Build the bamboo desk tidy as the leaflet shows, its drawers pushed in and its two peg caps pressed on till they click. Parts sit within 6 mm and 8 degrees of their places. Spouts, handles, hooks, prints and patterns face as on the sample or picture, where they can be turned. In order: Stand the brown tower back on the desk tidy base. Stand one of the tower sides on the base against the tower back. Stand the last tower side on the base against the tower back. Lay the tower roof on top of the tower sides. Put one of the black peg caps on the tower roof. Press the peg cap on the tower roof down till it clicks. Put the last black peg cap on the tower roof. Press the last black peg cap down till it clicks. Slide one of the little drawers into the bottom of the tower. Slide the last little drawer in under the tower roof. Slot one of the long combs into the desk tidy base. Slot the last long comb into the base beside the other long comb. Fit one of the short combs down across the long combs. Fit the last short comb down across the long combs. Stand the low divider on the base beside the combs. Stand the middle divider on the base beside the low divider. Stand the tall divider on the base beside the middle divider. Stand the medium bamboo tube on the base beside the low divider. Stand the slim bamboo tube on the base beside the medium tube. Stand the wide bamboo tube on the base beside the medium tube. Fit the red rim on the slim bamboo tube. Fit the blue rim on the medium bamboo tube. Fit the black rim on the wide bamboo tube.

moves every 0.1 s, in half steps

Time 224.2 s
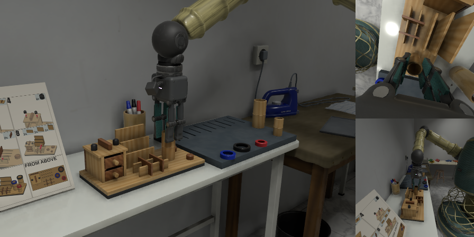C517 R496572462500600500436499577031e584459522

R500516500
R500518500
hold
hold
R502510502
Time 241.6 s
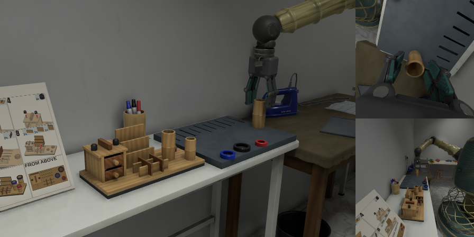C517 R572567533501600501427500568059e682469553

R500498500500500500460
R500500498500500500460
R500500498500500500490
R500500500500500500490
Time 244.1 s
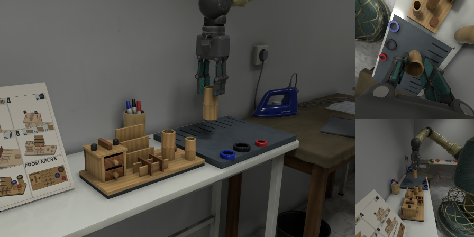C517 R524549495501600500422500562038e628450541

R422480437e416490464
R424480437500496500500e417492462
R424480437500496500500e419494460
R424482437500496502500e423496457
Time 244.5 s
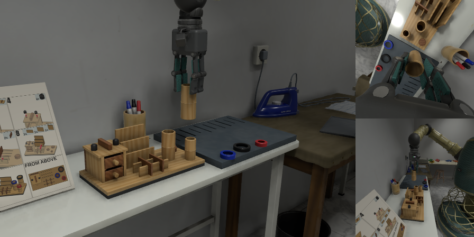C517 R507545481501600500420501560038e610448532

R424482439498496502500e427498457
R433494445e433504462
R447506458500498502500e445510470
R468516475
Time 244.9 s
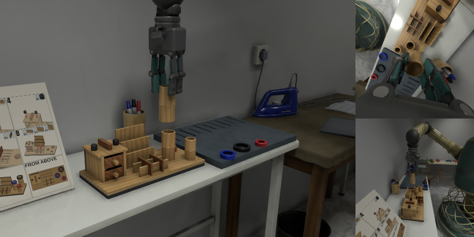C517 R494545470500600500419500558038e595448524

R486520490
R498512498
R500504500
hold
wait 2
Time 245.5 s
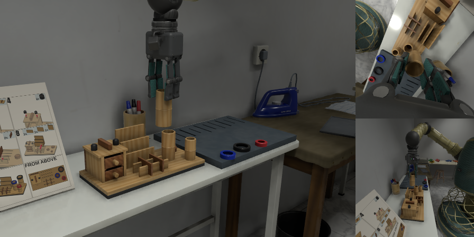C517 R493547470500600500419500558038e593450523

hold
hold
R510500511
R517502522
R523508529
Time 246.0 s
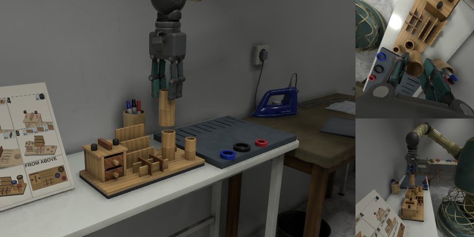C517 R495547473500600500419500558038e595449524

R523514529
R515520520e511512517
R507524509e498516510
R500528502
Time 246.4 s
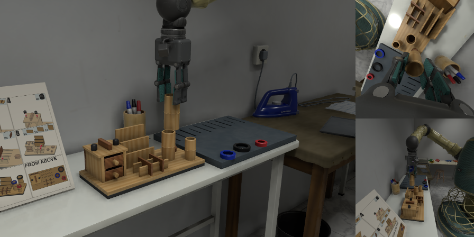C517 R498552476500600500419500558038e598451528

R500526498
R500526498
R500526500
R500526500
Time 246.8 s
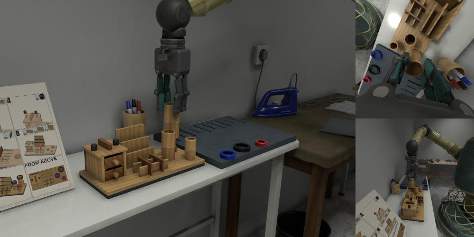C517 R498558476500600500419500558038e596453528

R500524500
R500524498e492514503
R500522498e493516505
R500518500
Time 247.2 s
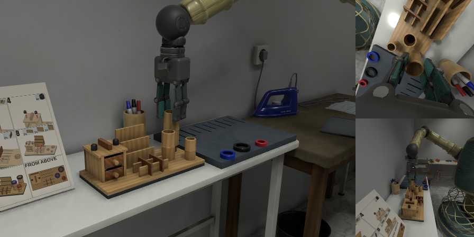C517 R498563476500600500419500558038e594456529

R500512500
R502510500
R500512500
R500514500
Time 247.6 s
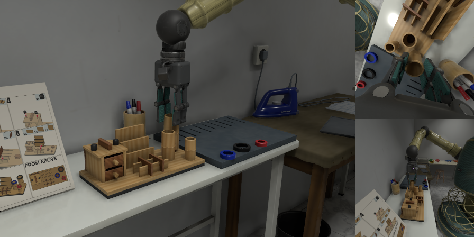C517 R498565476500600500419500558038e593457529

R500516500
R500512500
hold
hold
R500508500
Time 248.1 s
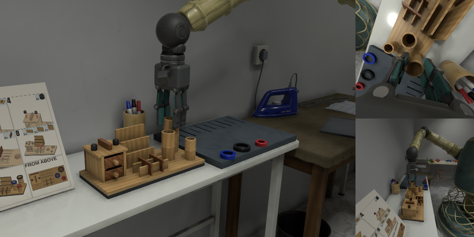C517 R498567476500600500419500558038e593458529

R500514500
R500516500
hold
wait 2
R502510502
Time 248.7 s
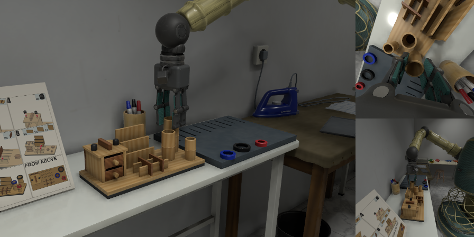C517 R498567476500600501419500558038e592458528

R502504502
hold
hold
R500504500500500498516
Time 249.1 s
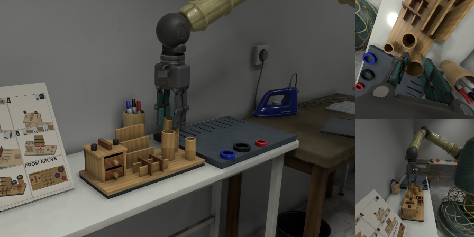C517 R498567476500600500419499558038e593458529

hold
hold
hold
hold
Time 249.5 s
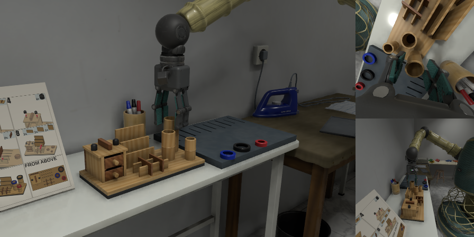C517 R498568476500600500419500558055e592458529

hold
R500484500e506496501
R502468500e510490500
R506458499e516482502
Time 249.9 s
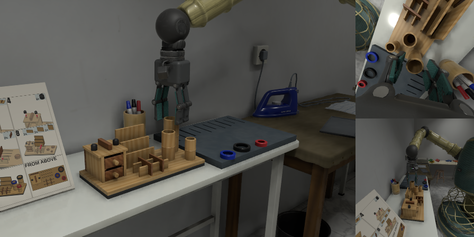C517 R498563476500600500419500558055e594457529

R514458502500502500500e525478502
R540470508500508500500e540476510
R567488512500514500500e555476518
R590506517500518500500e568478524
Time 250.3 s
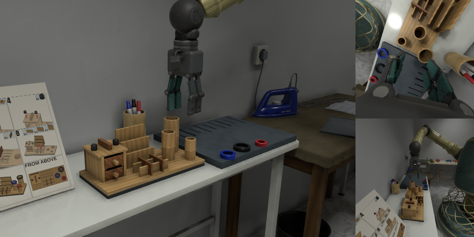C517 R509559478500600500423500564055e602452531

R600520519500520500500e573484527
R602528519500522500500e573488527
R602534519500522500500e569492526
R600538519500520498500e566496524
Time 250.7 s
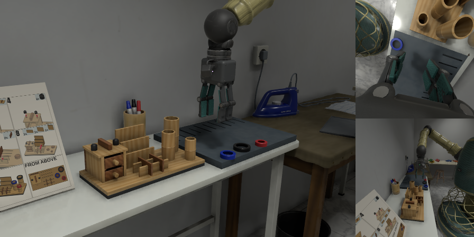C517 R531565482499600500434499575055e618449537

R598538519500520498500e566498522
R600538519500520498500e568500522
R600538517500520500500e570502522
R592534516500520500500e566504518
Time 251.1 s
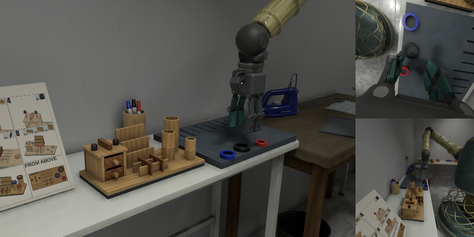C517 R552574486499600500447499585055e633449542

R579530514500518498500e557506516
R558522511500512498500
R535514507500506500500
R514506502
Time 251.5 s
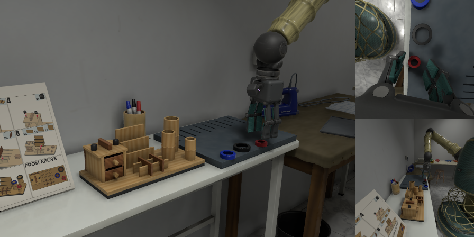C517 R563578488499600500453500588055e644450545

hold
R500500500
hold
hold
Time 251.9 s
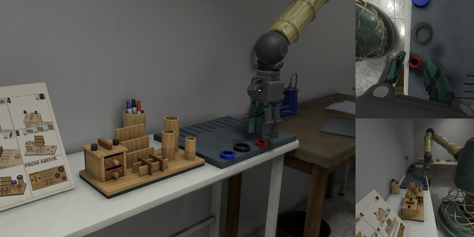C517 R564578488499600500453500588055e644450545

hold
R500508498502502498497
R500516500
R498526500
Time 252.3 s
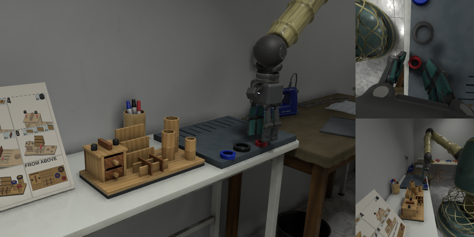C517 R564580488500600501454500589052e642450544

R498530500500500498500e479516507
R500526500e481516507
R500516500e488510504
R500506498e496504501
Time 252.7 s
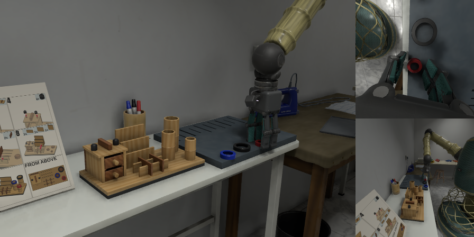C517 R564585488501600500454500589052e638453545

hold
hold
hold
R500500500500500500460
R500500500500500500460
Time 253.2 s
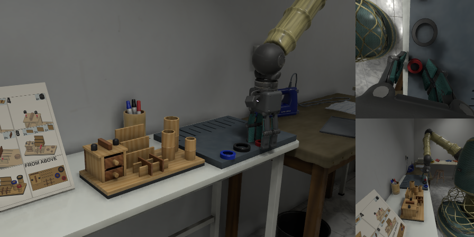C517 R564585488501600500454500589045e638453545

R500500500500500500460
R500500500500500500490
R500500500500500500490
R500500500500500500490
hold
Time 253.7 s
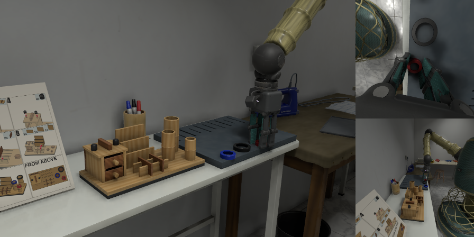C517 R564585488501600500454500589032e638453545

hold
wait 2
R498488498
R495474497
R478464489
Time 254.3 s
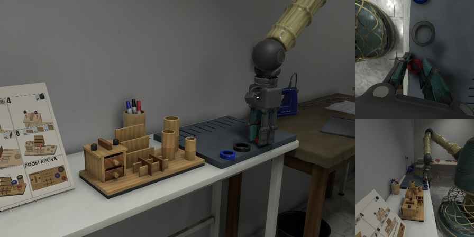C517 R563582488501600500454500589032e639451545

R458462478e471482484
R436464467e446484478
R421468459e429486472
R412470455e422488467
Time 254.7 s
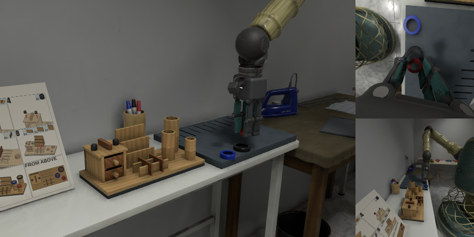C517 R550575482502600500454500589032e628448540

R410470455500500502500e424490467
R412470455e426494467
R414472454e430496466
R412472455e432498466
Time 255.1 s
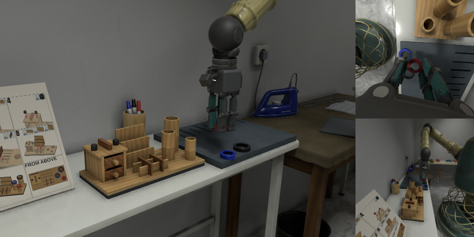C517 R529568471501600501454500589032e612446532

R412470457e434500464
R412470457498500502500e436500463
R414474456e438502463
R426486463e442508466
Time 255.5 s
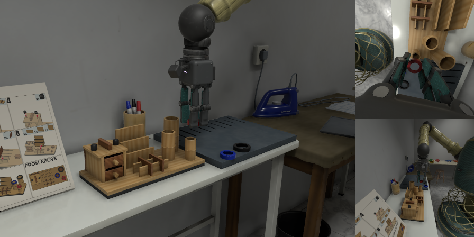C517 R510562462501600500454500589032e597446524

R441502471e451512471
R465512483e467512483
R485518492e483510495
R498514498e494506501
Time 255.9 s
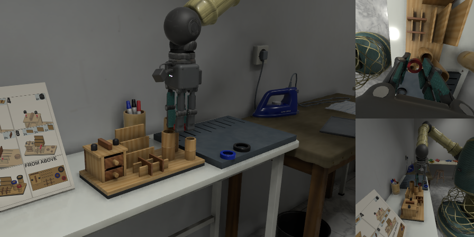C517 R503565459500600500454500589032e589449519

hold
hold
R500498498
hold
hold
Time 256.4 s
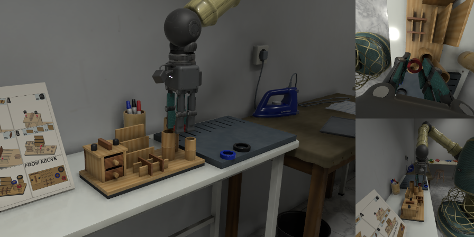C517 R503565458500600500454500589032e589449519

hold
R513502506
R524504514
R531512518
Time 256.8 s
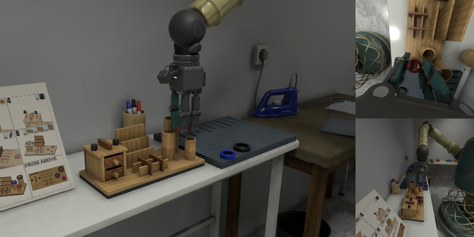C517 R507565460500600500454500589032e591448520

R529520516e519506519
R518524509
R507524503
R502518500
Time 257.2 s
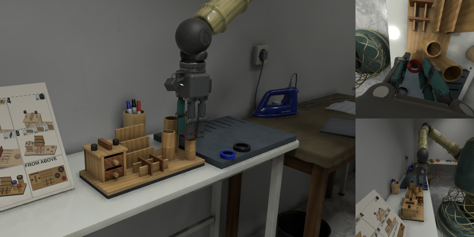C517 R510570462500600500454500589032e593450523

R500512500
R500510500
R500512500
R500512498
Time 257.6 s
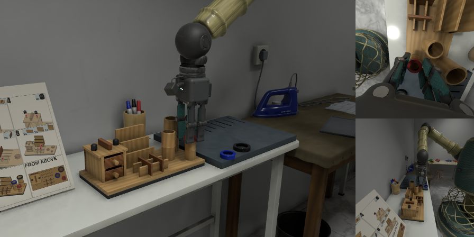C517 R510573462500600500454500589032e591451523

R500512498
R500510500
hold
hold
R500510500
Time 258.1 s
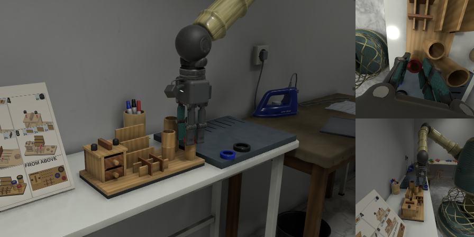C517 R510574462500600500454500589032e591451522

R500514498
R500516498
R500518500
Re497514509
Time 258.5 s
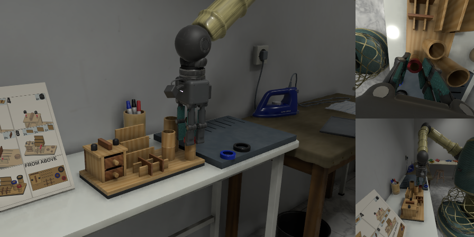C517 R510574462501600500454500589032e590451522

R500516500
R500510500
R500506500
R500504498
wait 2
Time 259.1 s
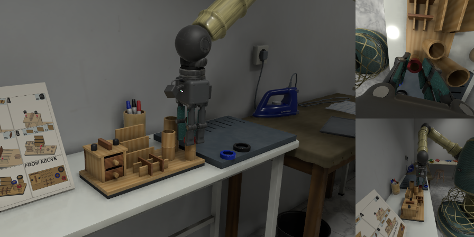C517 R510574462500600500454500589032e591451523

R500504500500500502513
hold
hold
hold
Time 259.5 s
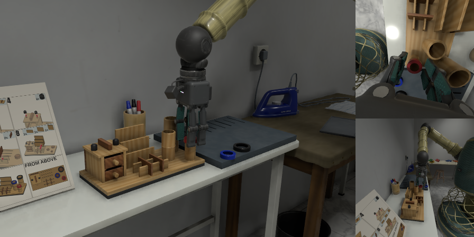C517 R510574462500600501454499589045e591451523

hold
hold
R500488498500500500512
R500474498
R500458500500498500500
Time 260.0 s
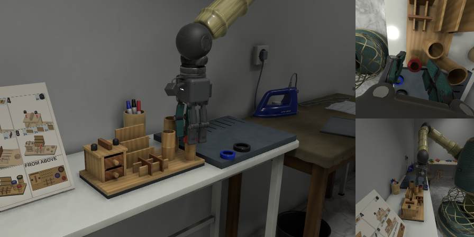C517 R510572462500600500454499589058e592450522

R504452501e525484506
R519462503500492500500
R535478505500484500500
R554498506500476498500
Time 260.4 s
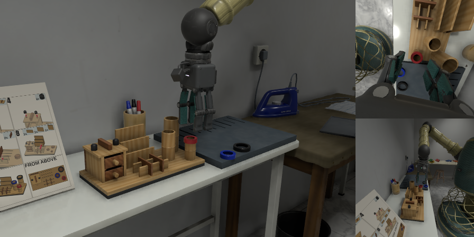C517 R514564463499600500448499586057e598447524

R566518508500472498500
R572532509500468500500e540516536
R570536510500468500500e538520537
R560542507500474498500e523522529
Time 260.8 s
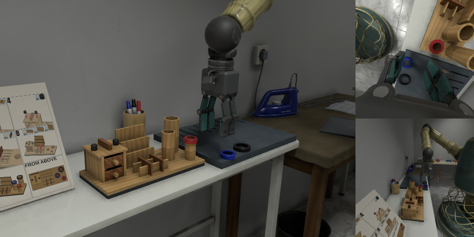C517 R529569464499600500430499572057e607449531

R543546504500482498500
R523540503500490500500
R508526501500496500500
R502512500
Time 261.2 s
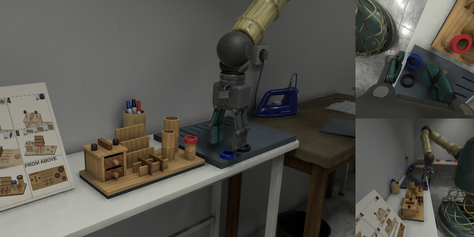C517 R535578465499600500424500565057e607452534

hold
hold
hold
hold
R500508500
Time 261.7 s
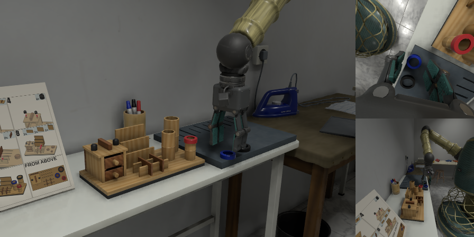C517 R535578465500600500424500565057e607452534

R502518500
R502526498500498500500e488514502
R502528498e486516502
R502526500e486514502
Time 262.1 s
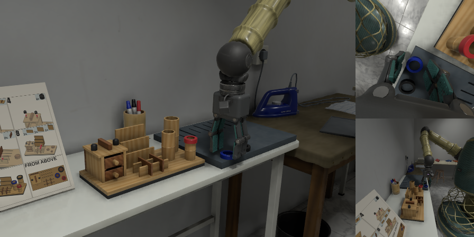C517 R536584465500600500423500564057e604455534

R500518500e490508502
R500508500e496504501
hold
hold
hold
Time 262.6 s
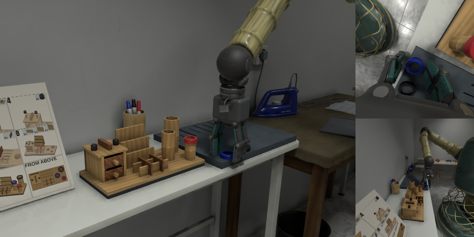C517 R536585465500600500424500564057e603456534

R500500500500500502460
R500500500500500502460
R500500498500500500460
R498500498500500500461
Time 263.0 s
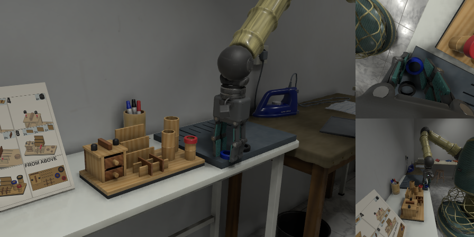C517 R536585465499600500424499564038e603456534

hold
R500500500
hold
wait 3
R500488500
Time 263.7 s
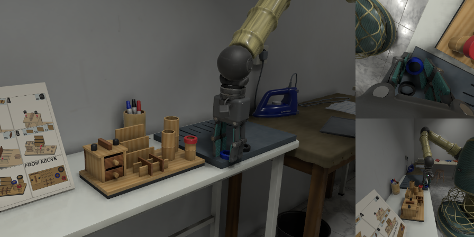C517 R536585465499600500424499564038e603456534

R500474500
R496452499502498500500e520480499
R489436496502496498500e522478497
R468432491500490498500
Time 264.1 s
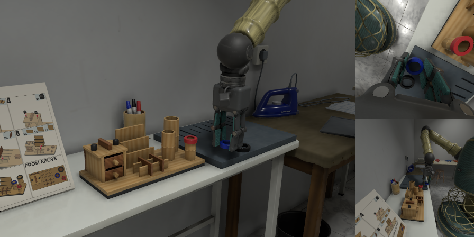C517 R534576464499600501423499563038e607452534

R449438485500482498500
R430452480500474498500e467502483
R415462476500470500500e453514483
R411470475500468500500e444518480
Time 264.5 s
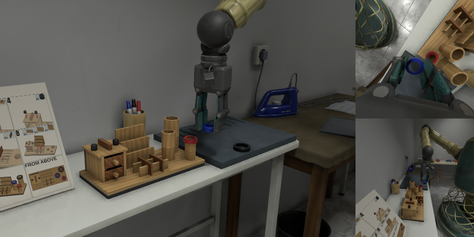C517 R520565461500600500413500549038e601451530

R411470475500468500500e444518476
R414474477500468500500e446520476
R418480478500470502500e447520474
R433496482498476502500
